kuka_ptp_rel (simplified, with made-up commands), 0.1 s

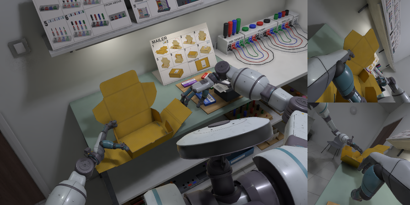R joints 107 46 -68 74 138 -74 -78, 814 -178 862, -4 47 -88, -7 88 47, 72, tips 22 12 153, 30 105 154, 6 104 155. L joints 46 69 -19 118 133 -16 25, 688 234 916, 9 -99 -6, -99 -10 6, 119, tips 21 44 130, 30 -160 131, 5 -160 131. Torso joints 281. Base. Camera -270 260 1879, 75 -15 -64, -29 -95 -11

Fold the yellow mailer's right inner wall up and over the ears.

R: PTP_REL {A1 0.00, A2 0.05, A3 0.01, A4 0.10, A5 0.00, A6 0.04, A7 0.03}
R: GRIP(71.6)
L: PTP_REL {A1 -1.03, A2 0.45, A3 0.08, A4 1.23, A5 -0.55, A6 2.00, A7 -0.15}
